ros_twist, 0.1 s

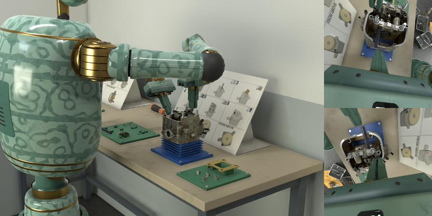R 494 -146 182, 0 0 -100, 100 2 0, 4. L 464 -41 140, 0 -63 -78, -100 -1 0, 0. Base. Camera -551 -1404 606, 57 78 -26, 81 -58 1

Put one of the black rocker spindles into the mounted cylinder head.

right_twist: {linear: {x: 0.005, y: 0.004, z: -0.032}, angular: {x: 0.00, y: 0.00, z: 0.00}}
right_gripper: {position: 0.004}
left_twist: {linear: {x: 0.000, y: 0.000, z: 0.000}, angular: {x: 0.00, y: 0.00, z: 0.00}}
left_gripper: {position: 0.000}
cmd_vel: {linear: {x: 0.000, y: 0.000}, angular: {z: 0.00}}
